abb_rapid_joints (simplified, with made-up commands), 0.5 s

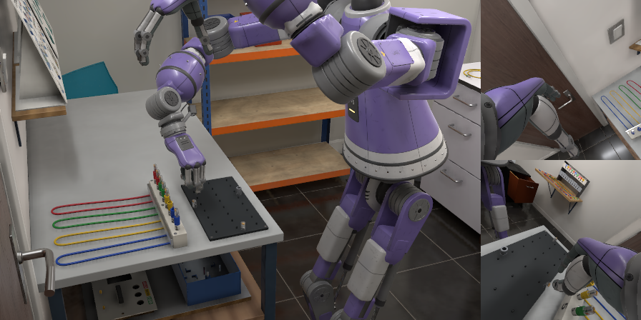R joints 89 35 -100 82 119 -54 -75, 443 -68 65, 0 0 -100, -27 96 0, 8, tips 15 31 124, 15 63 125, 6 43 74, -10 40 66. L joints 110 37 -48 85 63 -108 35, 536 209 497, 0 0 -100, -100 0 0, 96, tips 15 12 123, 21 -106 124, 4 -106 125, -13 -107 122. Torso joints 516. Base. Camera 765 1156 773, -31 -84 -45, -94 35 -1
T_ROB_R: MoveAbsJ [88.9,35.2,-100.3,81.6,118.9,-54.5,-74.8], v10, fine, tool0;
T_ROB_R: g_MoveTo 7.6;
T_ROB_R: Set_thumb [14.9,30.6,124.0];
T_ROB_R: Set_index [15.4,62.9,125.3];
T_ROB_R: Set_middle [6.1,43.4,74.5];
T_ROB_R: Set_ring [-9.9,40.3,65.6];
T_ROB_L: MoveAbsJ [109.8,36.7,-48.3,84.7,62.9,-108.1,34.8], v10, fine, tool0;
T_ROB_L: g_MoveTo 96.0;
T_ROB_L: Set_thumb [15.1,12.0,123.1];
T_ROB_L: Set_index [21.1,-105.7,124.2];
T_ROB_L: Set_middle [4.0,-106.2,125.3];
T_ROB_L: Set_ring [-12.5,-106.9,121.5];
Set_torso [516.0];
Set_base [0.0,0.0,0.0];

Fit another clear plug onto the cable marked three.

T_ROB_R: MoveAbsJ [86.5,34.8,-101.2,79.1,119.2,-52.4,-77.4], v50, fine, tool0;
T_ROB_R: g_MoveTo 7.4;
T_ROB_R: Set_thumb [14.6,30.9,123.9];
T_ROB_R: Set_index [15.9,62.6,125.2];
T_ROB_R: Set_middle [6.0,43.6,74.7];
T_ROB_R: Set_ring [-9.9,40.4,65.3];
T_ROB_L: MoveAbsJ [110.0,36.7,-48.2,84.7,62.9,-108.1,34.8], v10, fine, tool0;
